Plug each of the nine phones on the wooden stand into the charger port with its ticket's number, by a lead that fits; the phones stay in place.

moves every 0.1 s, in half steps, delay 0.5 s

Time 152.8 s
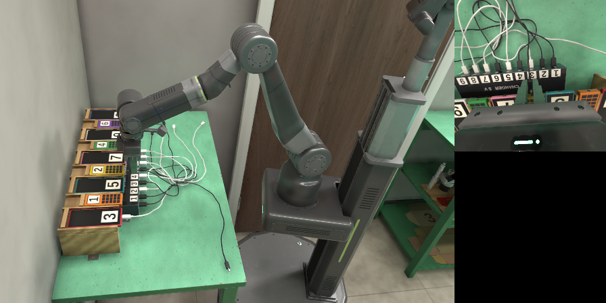C537 R446699473500600500517500401010e525591477

R483498495500500502500
R483498497
R481498498
R481500498499500504500
hold
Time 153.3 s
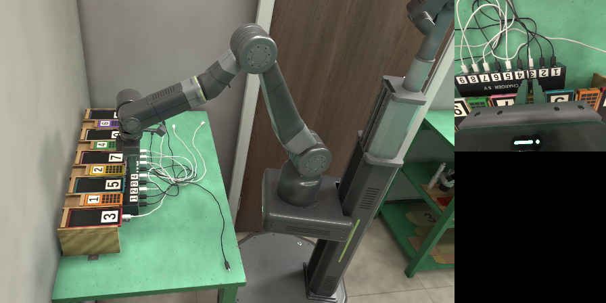C537 R445698473500600500517500401010e524591477

hold
R479498496499500506500
R475498497500500508500
R473498495
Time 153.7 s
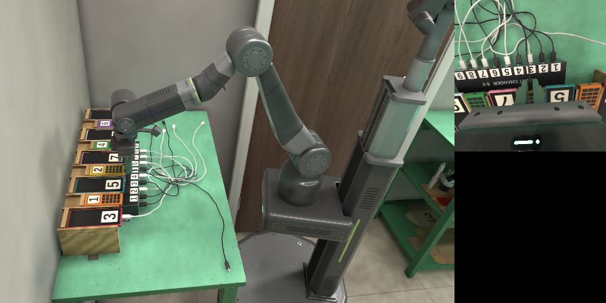C537 R442698472501600500517500401010e522593476

hold
hold
R487498498499500506500
R498498500498500502511
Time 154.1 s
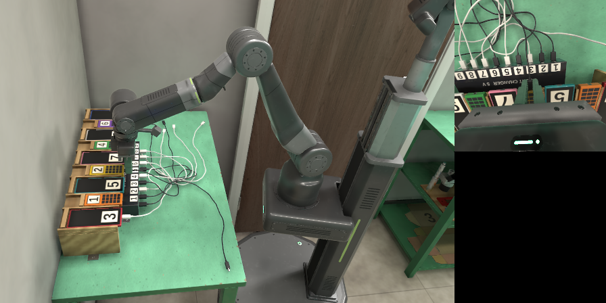C537 R442698472500600500517500401010e521593476

R502498500
R500498500500500502500
hold
hold
hold
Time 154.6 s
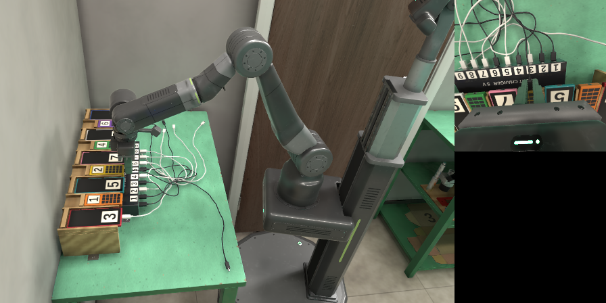C537 R442698472501600500517500401010e521593476

hold
hold
hold
hold
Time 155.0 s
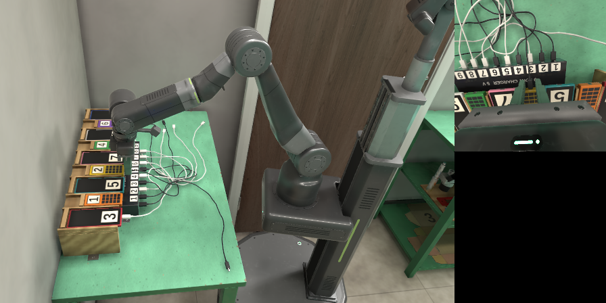C537 R442698472501600500517500401021e521593476

hold
R516480499500496500500
R533462491498490500500
R558472466498476500500
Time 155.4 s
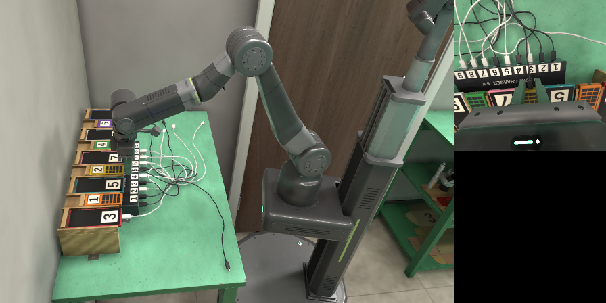C537 R442698472500600500517500401021e522593476

R580494441500460500500
R592504428500450500500
R595506426500448500500
R595506426500450500500
R593506426500450500500
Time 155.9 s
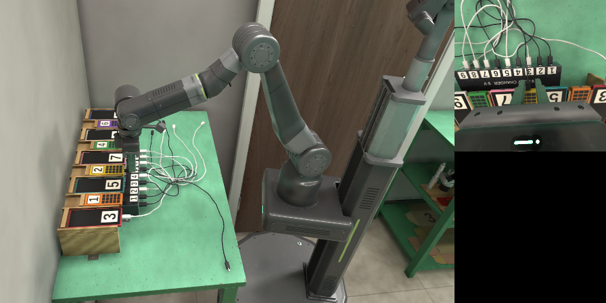C537 R446694471500600500523500403021e526590477

R594506428500450500500
R594506428500450498500
R594506428500450498500
R594506428498450500500
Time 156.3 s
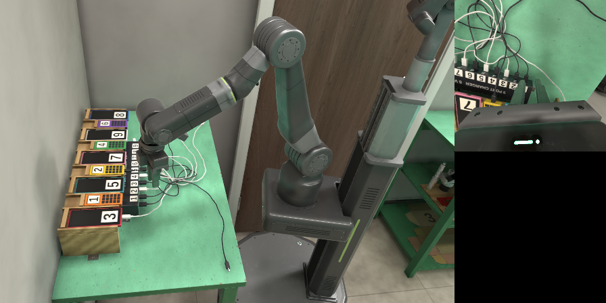C537 R466695455500600500556500417021e539584472

R593506426498450500500
R593508426500448498500
R590520429500446498500
R585534434500446498500
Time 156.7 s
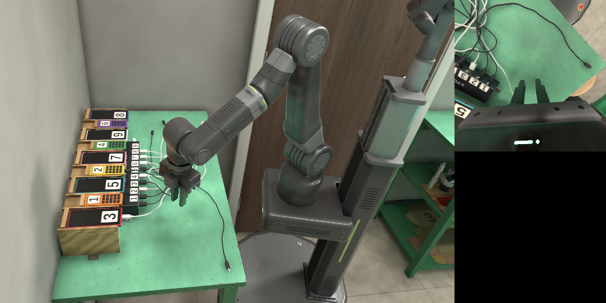C537 R486696439500600501583500444021e551580469

R568560445500448498500
R551580459498452498500
R532576475498464498500
R518554486498478500500
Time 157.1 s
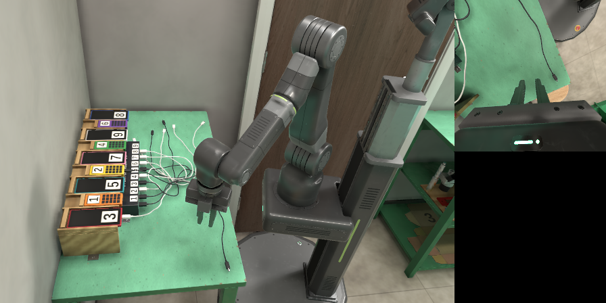C537 R507698422500600500598501480021e561578465

R509526496
R502508500500498500500
hold
hold
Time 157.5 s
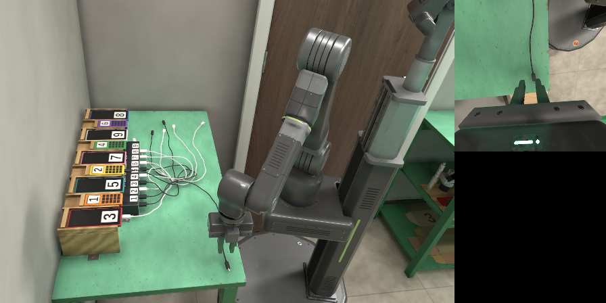C537 R520712411500600500598500518021e562581454

R500498502
hold
R500500502
R500510502
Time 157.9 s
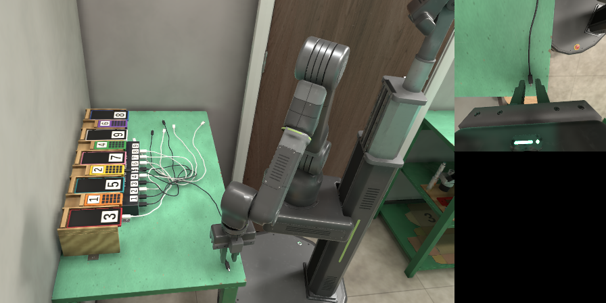C537 R522718410500600500597500525021e561584448

R500522502498498500500
R502526502
R502524502500498500500
R500514502
R500504502
hold
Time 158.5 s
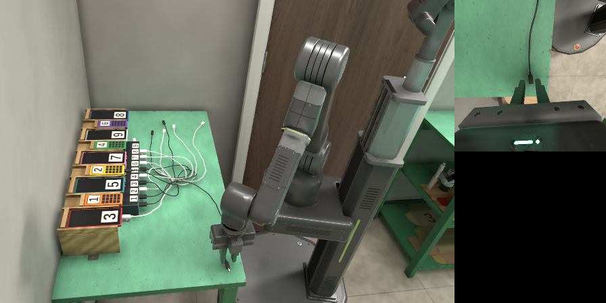C537 R522719410500600500597500525021e560584448

R500500502500500500479
hold
hold
hold
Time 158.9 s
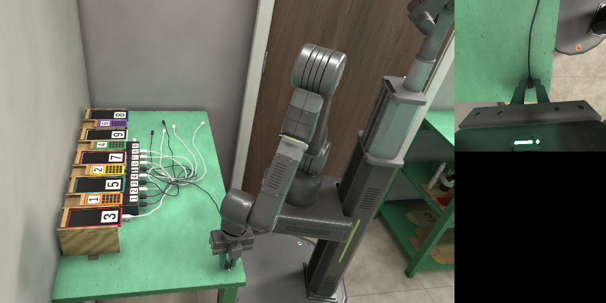C537 R522724410500600500597500526021e558587444

hold
hold
R500474502500502500500
R501448504500508500500
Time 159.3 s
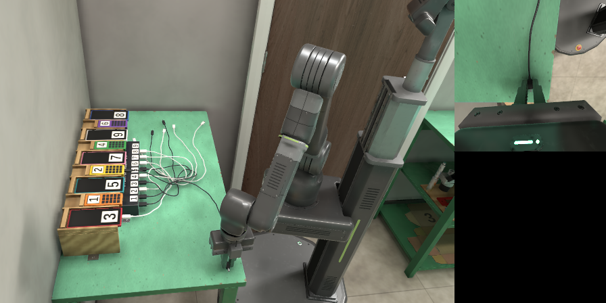C537 R522724410500600500597500526010e558587444

R500420510500528500500
R497402517500548500500
R486400523500558500500
R475412528500560498500
R454436534500560498500
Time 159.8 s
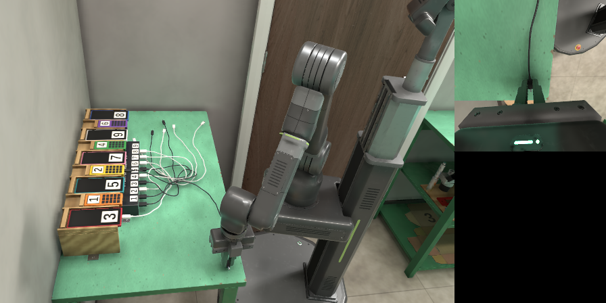C537 R522720410500600500597500525010e559586446

R433458542500560500500
R414480548500560500500
R404494552502560500500
R399502553502558500500
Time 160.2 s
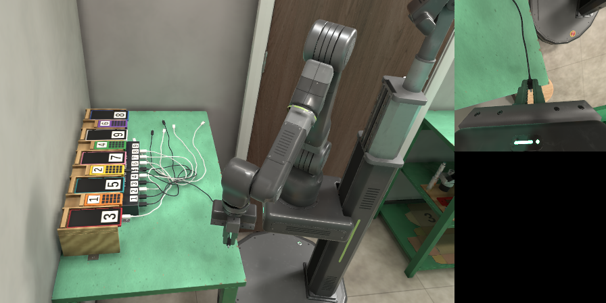C537 R520700414500600500599500489010e566578461

R399502553500558502500
R401500553500558502500
R401500553500558502500
R401502553500558502500
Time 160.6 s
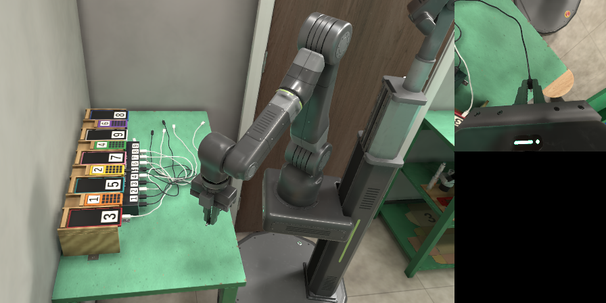C537 R505692423501600499584499446010e564577468

R404504550502554500500
R417508533502540500500
R432514516500524502500
R444520503500510502500
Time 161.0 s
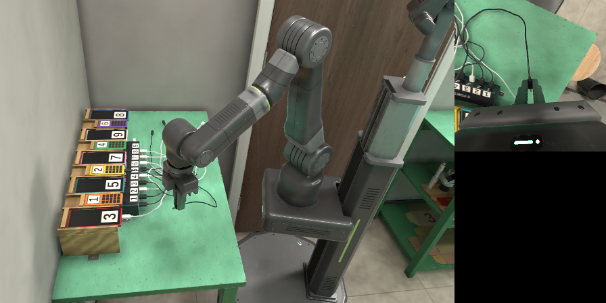C537 R482693434501600499552499415010e552580467

R450522496
R462516493
R475506497
R488500500
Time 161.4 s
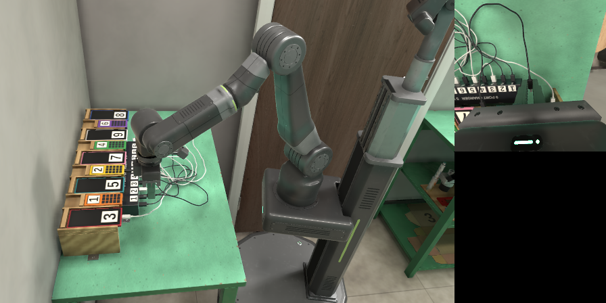C537 R462694443501600500520500402010e538585467

hold
hold
hold
R502498500
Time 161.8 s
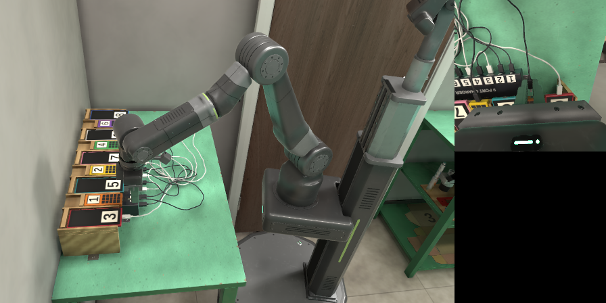C537 R452698442501600500517500401010e529591464

hold
R504498499
hold
hold
hold
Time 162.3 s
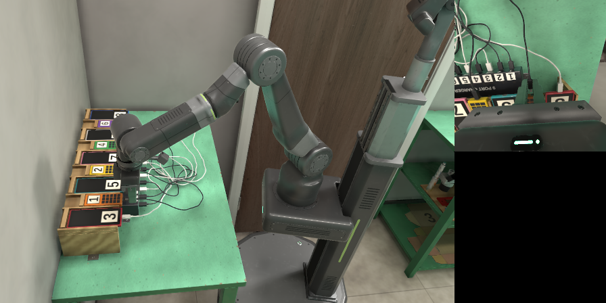C537 R451699442500600500517500402010e528592463

R492498502498502502500
R482496500
R479498498
R481498498500500502500
R481496498499500504500
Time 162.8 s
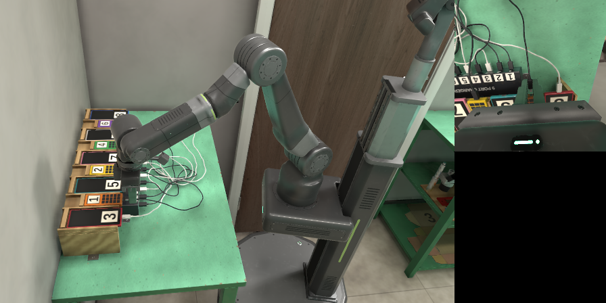C537 R451698442500600500517500402010e528592463

R481498498499500504500
hold
hold
hold
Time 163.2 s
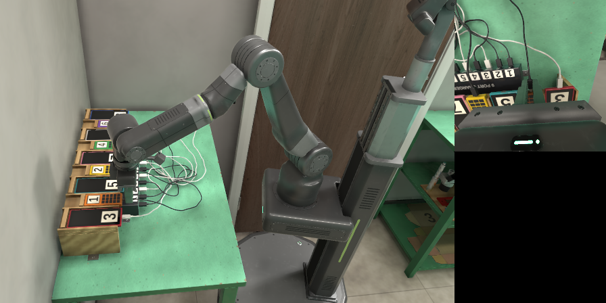C537 R448698441500600500516500401010e526593463

R492498500499500504500
R500498502500500502511
R502498502
hold
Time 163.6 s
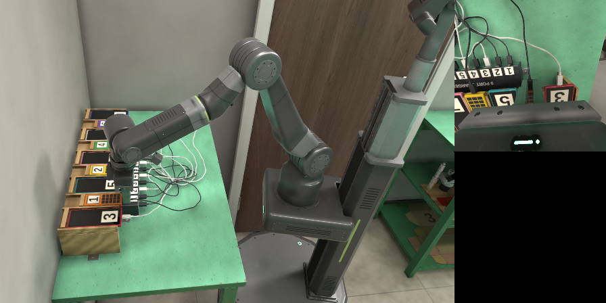C537 R447698441500600500517500401010e524595462

hold
hold
hold
hold
